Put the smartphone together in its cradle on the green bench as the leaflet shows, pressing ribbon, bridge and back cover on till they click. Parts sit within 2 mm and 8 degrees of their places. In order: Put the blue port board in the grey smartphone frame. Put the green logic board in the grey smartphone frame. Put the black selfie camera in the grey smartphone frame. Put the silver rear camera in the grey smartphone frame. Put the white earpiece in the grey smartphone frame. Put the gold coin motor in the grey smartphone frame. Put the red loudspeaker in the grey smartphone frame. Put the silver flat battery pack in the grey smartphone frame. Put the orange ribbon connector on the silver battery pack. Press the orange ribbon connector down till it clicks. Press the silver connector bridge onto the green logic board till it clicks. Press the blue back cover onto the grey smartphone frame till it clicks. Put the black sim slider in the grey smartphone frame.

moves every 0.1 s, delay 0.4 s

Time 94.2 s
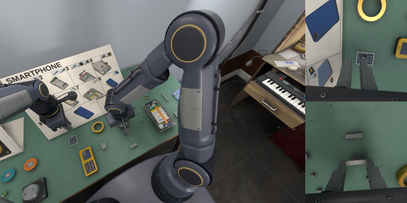C555 R464650328492599512413500450033e520534313 L410637318501600501550500413012e423532255

R549499529
R548501529
R542504526
R533508520
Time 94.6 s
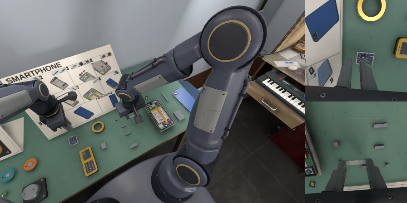C555 R479642338492599512413499450033e539531308 L410637318501600501550500413012e423532255

R521510513
R510510506
R502506500
R500502499
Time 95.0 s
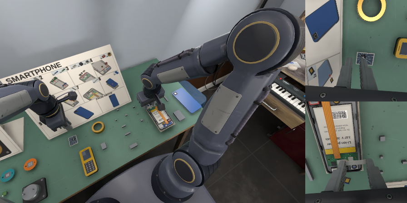C555 R498643349492599512413499450033e546531306 L410637318501600501550500413012e423532255

R500500499
hold
hold
hold
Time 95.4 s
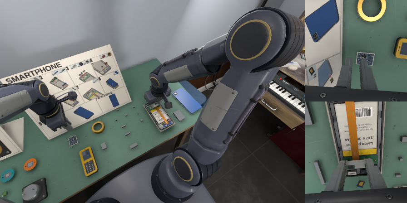C555 R502647352492599512413499450033e546532308 L410637318501600501550500413012e423532255

hold
R499499499
hold
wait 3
R500500499
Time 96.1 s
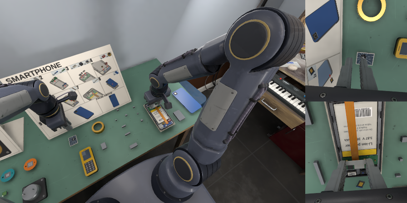C555 R502647352492599512413499450033e545532308 L410637318501600501550500413012e423532255

R500501498
R500501498
R500501499
R500502499
R500502499
R500502499
R500502499
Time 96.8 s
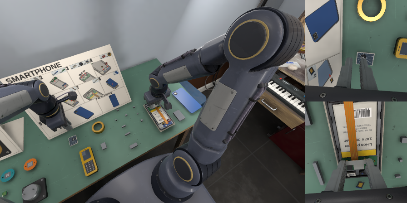C555 R501647352492599512413500450033e545532308 L410637318501600501550500413012e423532255

R500502499500499500500
hold
R500500499
hold
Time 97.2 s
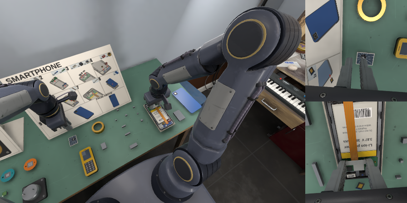C555 R501648352492599512413500450033e545532309 L410637318501600501550500413012e423532255

hold
R500499499500500500514
R500499499500500500505
hold
hold
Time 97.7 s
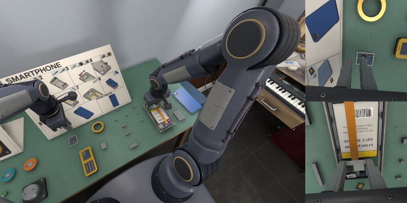C555 R501649352492599512414500450033e545532309 L410637318501600501550500413012e423532255

R501497499
R501493499
R500489499
R500486499
R500488499
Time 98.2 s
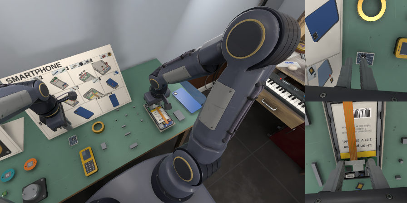C555 R501648352493599512413500450038e545532309 L410637318501600501550500413012e423532255

R500493499
hold
hold
hold
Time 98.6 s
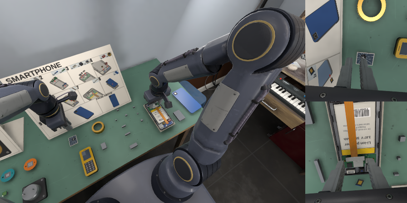C555 R502645352492599512414500450038e547532306 L410637318501600501550500413012e423532255

R504493500500500500540
R510487501500500500540
R524486504499499499540
R539490507497498498537
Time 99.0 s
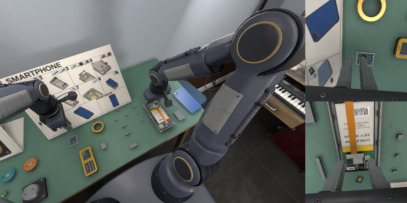C555 R501643352492599512414500450038e547531305 L410637318501600501550500413012e423532255

R550494510496498497500
R555497511496497497500
R556499511496497497500
R555500510496498497500
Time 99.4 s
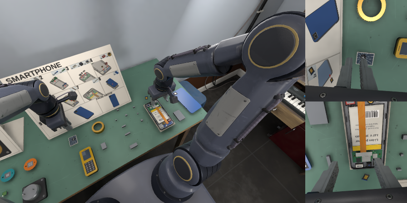C555 R511638354494599510414500449075e552531299 L410637318501600501550500413012e423532255

R550501509496498496500
R541503507497497496500
R526505504498498498500
R514505502
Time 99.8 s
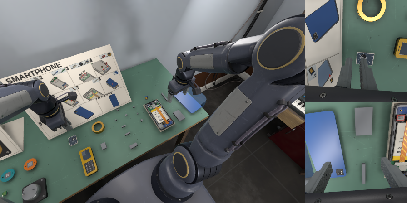C555 R531638358497600504416499446084e554531297 L410637318501600501550500413012e423532255

R506503500
hold
hold
hold
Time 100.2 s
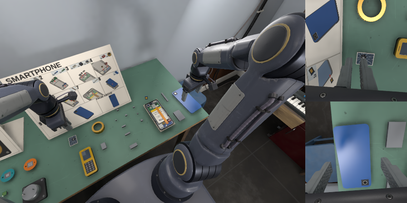C555 R547640361500600500418500443084e554532300 L410637318501600501550500413012e423532255

R500506498
R501513497
R502519496
R502522496
R502520496
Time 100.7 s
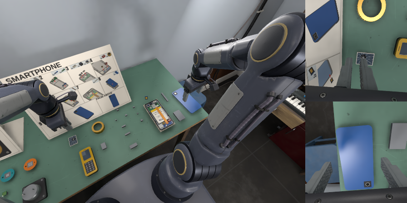C555 R547640361500600500418500443084e554532301 L410637318501600501550500413012e423532255

R501517497
R501511498
R500507499
R500503499
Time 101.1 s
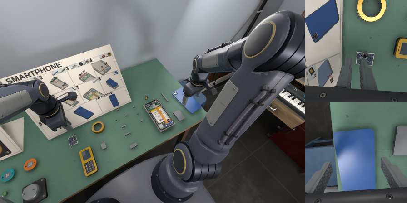C555 R548649360500600500418500443084e553534307 L410637318501600501550500413012e423532255

hold
hold
hold
R499499499500500500487
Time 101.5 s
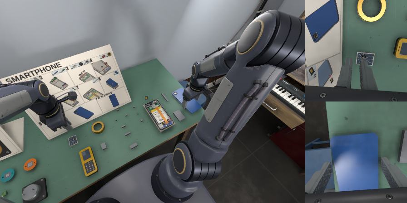C555 R548653360500600500418500443084e552534309 L410637318501600501550500413012e423532255

hold
hold
hold
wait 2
R500497499500500500494
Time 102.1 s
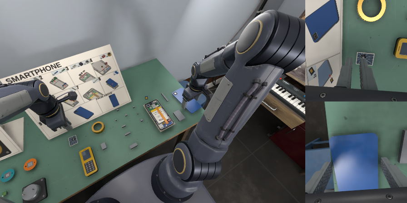C555 R548654359500600500418500443081e552535310 L410637318501600501550500413012e423532255

R500492499
R497484497
R492475494
R480475486
R465479477500502500500
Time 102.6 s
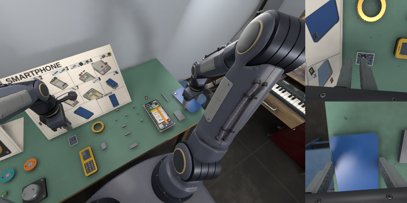C555 R548653359500600500418500443075e552534309 L410637318501600501550500413012e423532255

R455487470500503500500
R452494468500503500500
R451499468500502500500
R451502467499502500500
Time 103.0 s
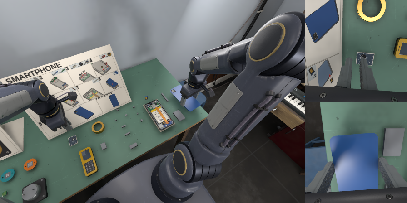C555 R542644356500600500417500444075e553532301 L410637318501600501550500413012e423532255

R458505472499503501500
R466508477500503501500
R478510485500502501500
R490510493
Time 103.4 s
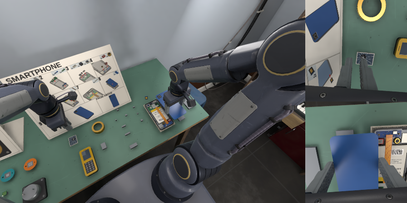C555 R522642343501600501415501447075e554530295 L410637318501600501550500413012e423532256

R498507498
hold
hold
hold
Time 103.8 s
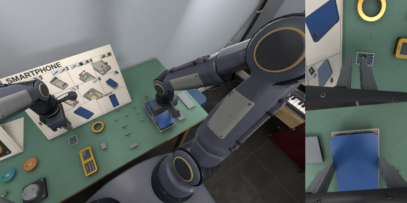C555 R510646335501600500413501450075e551530299 L410637318501600501550500413012e423532256

R500500500
hold
R500501500
R501502499
R501502499
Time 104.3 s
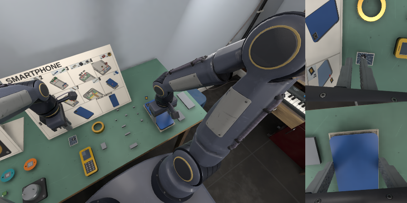C555 R509647335500600500413500450075e550531301 L410637318501600501550500413012e423532255

R500502499
R500502499
R500503499
hold
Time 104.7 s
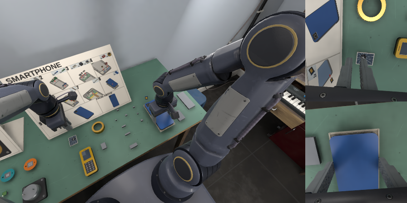C555 R510648335500600500413500450075e550531301 L410637318501600501550500413012e423532255

R500501499
R500500499
hold
hold
R500500499500500500514
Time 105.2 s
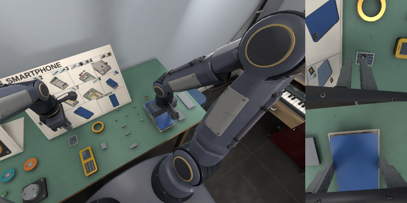C555 R509648335500600500413500450075e549531302 L410637318501600501550500413012e423532256

R500500499500500500505
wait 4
R501498499
R501496499
R499492501
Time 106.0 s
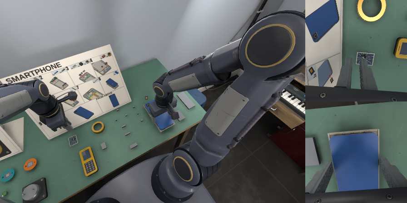C555 R509648335500600500413500450080e549531302 L410637318501600501550500413012e423532255

R497487505
R492486514500503500500
R485488528500509500500
R479493541500514500500
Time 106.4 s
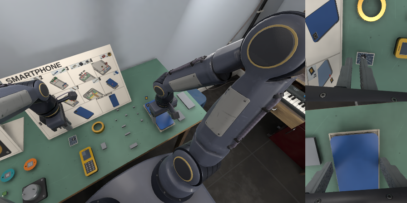C555 R509647335500600500413500450080e550531301 L410637318501600501550500413012e423532255

R476496548500515500500
R475499550501515500500
R474501550501514500500
R476504546501514500500
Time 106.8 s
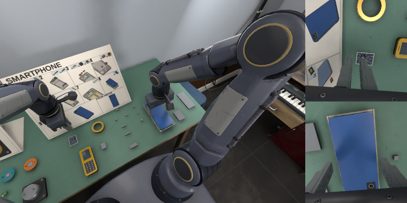C555 R504642346500600500408500460080e546532306 L410637318501600501550500413012e423532256

R480509540501515500500
R487512527501512500500e484515523
R494512513
R499509503
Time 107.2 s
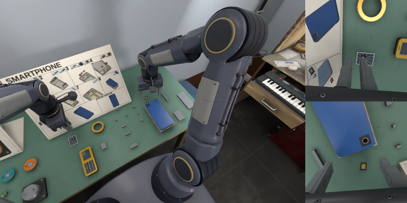C555 R493643367501600500402501481080e535537321 L410637318501600501550500413012e423532255

R500504499
R500501499500500501500
hold
hold
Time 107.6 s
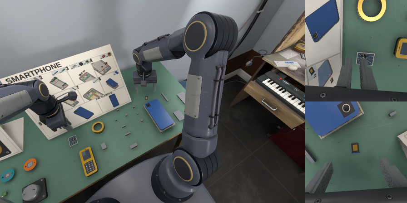C555 R489647375501600500400501491080e530541327 L410637318501600501550500413012e423532255

R500501499500500500460
R500504499500500500460
R501507499500500500460
R501507499
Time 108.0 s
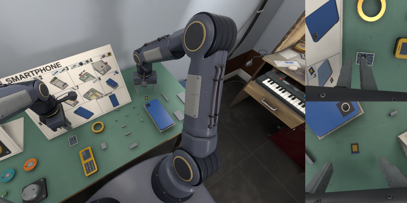C555 R489648375500600500400500491080e530542328 L410637318501600501550500413012e423532255

R501508499
R500508499501500500460
R500508498501500500470
R500506498
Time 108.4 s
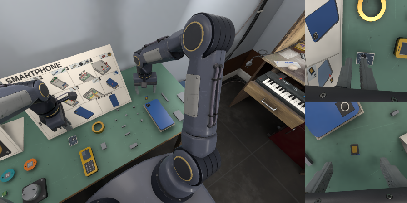C555 R489651375500600500400500491069e529543329 L410637318501600501550500413012e423532255

R500504499
R500502500
R500503499
R500503499
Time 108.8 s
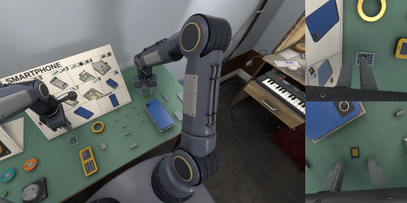C555 R490654375500600500400500491040e528544330 L410637318501600501550500413012e423532255

hold
hold
R500500500500500500494
hold
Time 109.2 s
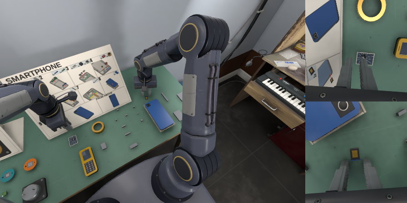C555 R489656375500600500400500491025e528544331 L410637318501600501550500413012e423532255

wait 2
R500500499500500500494
hold
R501500499500500500494
hold
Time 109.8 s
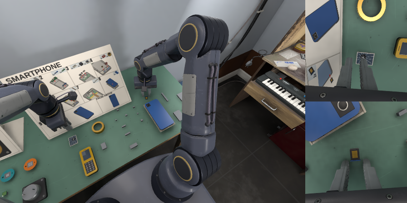C555 R489656375500600500400500491019e528545331 L410637318501600501550500413012e423532255

R501499499
R500496499
R500490498
R500482497
R501475494500497500500
R502473482500484500500
